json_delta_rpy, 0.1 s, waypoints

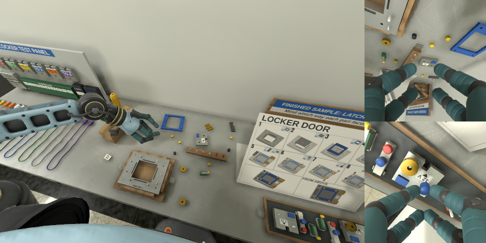R 271 -534 89, -17 -11 -98, 58 -81 -1, 9, tips 18 -13 131, 19 13 131, -19 5 131, -19 -8 130. L 409 209 161, 29 -57 -77, 89 46 0, 21, tips 19 18 131, 19 -19 131, -19 -18 131, -19 18 131. Base. Camera 126 19 615, 61 16 -77, 25 -97 0

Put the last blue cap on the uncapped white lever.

{"right": {"position": {"x": -23.5, "y": -104.8, "z": -11.8}, "rotation": {"roll": -0.5, "pitch": 0.0, "yaw": -27.7}, "grip": 0.00, "thumb": {"thumb_x": 0.0, "thumb_y": 6.0, "thumb_z": -2.0}, "index": {"index_x": 0.0, "index_y": -9.0, "index_z": -4.0}, "middle": {"middle_x": 0.0, "middle_y": -8.0, "middle_z": -4.0}, "ring": {"ring_x": 0.0, "ring_y": 8.0, "ring_z": -3.0}}, "left": {"position": {"x": 0.6, "y": 0.4, "z": -0.3}, "rotation": {"roll": 0.1, "pitch": 0.0, "yaw": 0.0}, "thumb": {"thumb_x": 0.0, "thumb_y": 0.1, "thumb_z": -0.1}, "index": {"index_x": 0.0, "index_y": -1.0, "index_z": -0.3}, "middle": {"middle_x": 0.0, "middle_y": 0.6, "middle_z": -0.9}, "ring": {"ring_x": 0.0, "ring_y": 0.3, "ring_z": 0.1}}, "base": {"forward": 0.2, "left": 0.0, "turn_left": 0.0}}
